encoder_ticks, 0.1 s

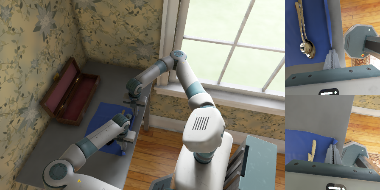R joints 93 55 -90 128 92 -92 150, 488 -274 817, 1 0 -100, -98 -21 -1, 2. L joints 102 12 -100 119 96 -78 28, 443 -43 817, 1 0 -100, -98 -20 -1, 2. Torso joints 546. Base. Camera 134 374 1896, 27 -58 -77, -90 -43 0
3104,2679,1029,3500,3091,1007,3757,2,3214,2179,912,3404,3143,1165,2365,2,546,0,0,2048

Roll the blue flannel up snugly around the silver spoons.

3137,2651,1047,3447,3148,971,3735,0,3235,2196,939,3359,3205,1143,2299,2,545,0,0,2048
